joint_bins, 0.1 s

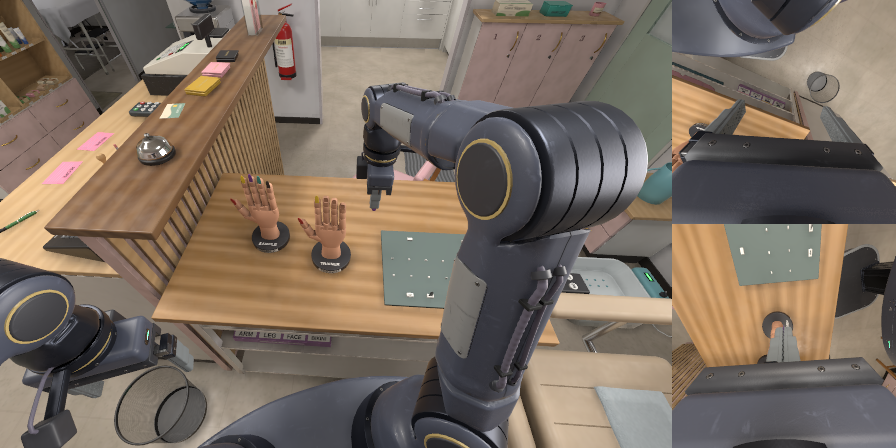R joints -42 26 -49 89 -1 72 -74, 465 -231 278, 0 -1 -100, -94 33 0, 1. L joints -32 -22 -6 128 -20 84 31, 221 214 292, 0 0 -100, 0 100 0, 110. Torso joints 547. Camera 46 -21 738, 63 -18 -76, -27 -96 0

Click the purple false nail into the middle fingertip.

126 139 129 111 135 137 132 0 128 128 128 128 128 128 128 255 128
